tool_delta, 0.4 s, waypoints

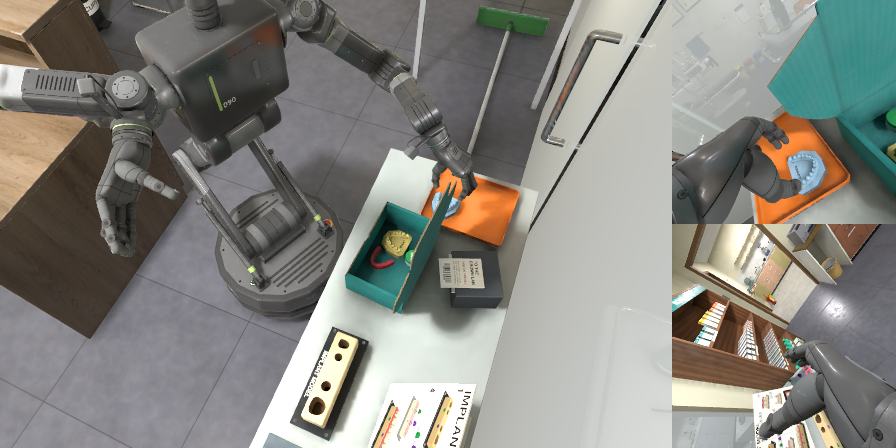R -324 614 376, 65 10 -76, -73 36 -58, 96, tips 15 -12 123, 21 106 124, 4 106 125, -13 107 122, -28 104 102. L 239 1052 714, -2 99 -11, -87 4 50, 55, tips 15 -12 125, 24 -82 126, 6 -82 126, -10 -40 66, -22 -39 59. Base. Camera 1135, -5 86 51, 100 5 0

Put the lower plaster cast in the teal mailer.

R500500500 L495502549500500500511t500506500i500495500m500495500r500500500l500500499 B500500500
